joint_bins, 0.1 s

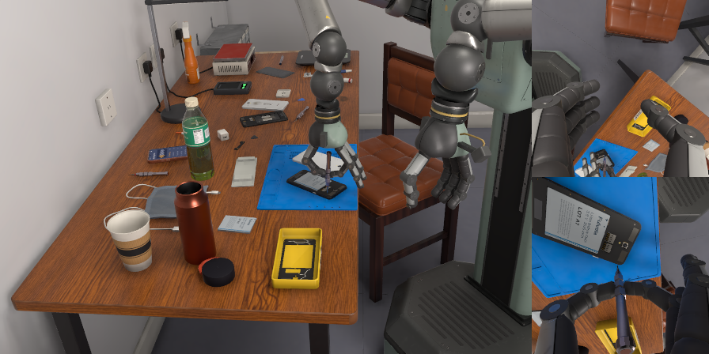R joints 115 24 -125 118 -54 6 42, 459 -92 66, 5 7 -100, -75 66 0, 5, tips 0 -13 129, 23 81 144, 0 10 131, -23 81 144. L joints 139 55 -126 125 -76 15 -26, 472 292 216, 18 0 -98, 98 -2 18, 52, tips 0 36 145, 23 -34 146, 0 -34 146, -23 -34 146. Torso joints 629. Base. Camera 1056 971 770, -33 -80 -49, -90 42 -8

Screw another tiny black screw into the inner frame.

130 128 125 126 132 133 81 0 128 128 128 128 128 128 128 128 128 128 128 128 128 128 128 128 128 128 128 106 128 128 128 128 128 128 128 128 128 128 128 128 128 128 128 128
